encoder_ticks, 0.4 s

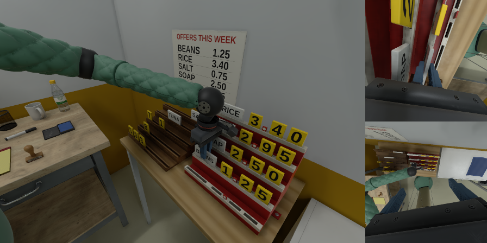R joints 136 48 -108 108 -57 98 -123, 654 -230 678, 0 0 -100, 0 -100 0, 110. L joints 69 21 -96 106 67 -83 -20, 618 -90 57, 0 0 -100, -95 30 0, 13. Torso joints 890. Camera 199 -256 474, 72 45 -53, 51 -86 -3
3597,2599,819,3279,1401,3158,651,110,2835,2288,954,3257,2808,1104,1822,13,890

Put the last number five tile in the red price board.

3597,2599,819,3280,1401,3158,651,110,2851,2293,970,3275,2829,1085,1827,22,890
